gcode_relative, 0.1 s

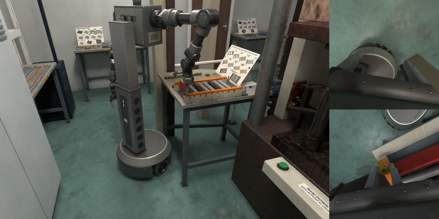R 39 -502 947, 0 0 -100, 68 73 0, 29. L -20 384 562, 0 0 -100, 98 17 0, 110. Base. Camera -1024 -1353 1549, 62 63 -48, 70 -71 -2

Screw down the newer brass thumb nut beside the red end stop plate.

T1 G91 G1 X0.0 Y0.0 Z0.0 A0.0 B-0.1 C12.2 S43.8
